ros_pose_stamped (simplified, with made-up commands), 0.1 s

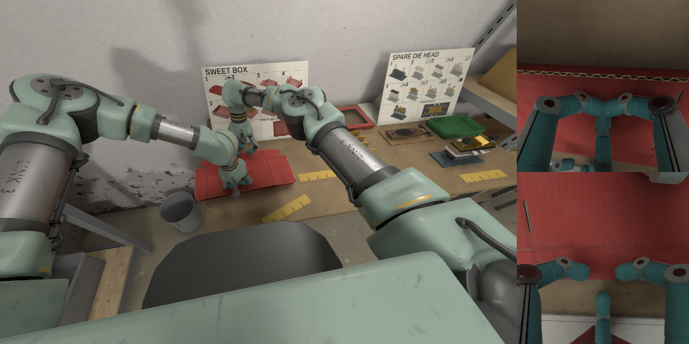R 601 -34 856, -16 -1 -99, 46 89 -8, 33, tips 0 -25 132, 21 12 133, -21 12 132. L 463 -4 841, 16 -15 -98, -51 84 -21, 0, tips 0 7 131, 6 -2 131, -5 -2 131. Base. Head -10 53. Camera 96 -11 1390, 59 -10 -80, -17 -99 0
right_pose: {position: {x: 0.6010, y: -0.0337, z: 0.8563}, orientation: {x: -0.238, y: -0.968, z: 0.022, w: 0.076}}
right_gripper: {position: 0.0325}
right_thumb: {thumb_x: 0.0000, thumb_y: -0.0246, thumb_z: 0.1324}
right_index: {index_x: 0.0210, index_y: 0.0120, index_z: 0.1329}
right_middle: {middle_x: -0.0207, middle_y: 0.0121, middle_z: 0.1322}
left_pose: {position: {x: 0.4632, y: -0.0036, z: 0.8410}, orientation: {x: -0.270, y: 0.957, z: -0.093, w: 0.057}}
left_gripper: {position: 0.0000}
left_thumb: {thumb_x: 0.0000, thumb_y: 0.0071, thumb_z: 0.1305}
left_index: {index_x: 0.0060, index_y: -0.0021, index_z: 0.1315}
left_middle: {middle_x: -0.0046, middle_y: -0.0023, middle_z: 0.1313}
base: {forward: 0.0000, left: 0.0000, turn_left: 0.000}
head: {pan: -0.172, tilt: 0.929}

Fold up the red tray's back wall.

right_pose: {position: {x: 0.6025, y: -0.0347, z: 0.8558}, orientation: {x: -0.238, y: -0.968, z: 0.021, w: 0.076}}
right_gripper: {position: 0.0326}
right_index: {index_x: 0.0210, index_y: 0.0121, index_z: 0.1328}
right_middle: {middle_x: -0.0211, middle_y: 0.0125, middle_z: 0.1323}
left_pose: {position: {x: 0.4634, y: -0.0045, z: 0.8284}, orientation: {x: -0.271, y: 0.956, z: -0.099, w: 0.057}}
left_gripper: {position: 0.0131}
left_thumb: {thumb_x: 0.0000, thumb_y: -0.0071, thumb_z: 0.1186}
left_index: {index_x: -0.0151, index_y: 0.0107, index_z: 0.1096}
left_middle: {middle_x: 0.0154, middle_y: 0.0085, middle_z: 0.1093}
base: {forward: 0.0001, left: -0.0001, turn_left: 0.000}
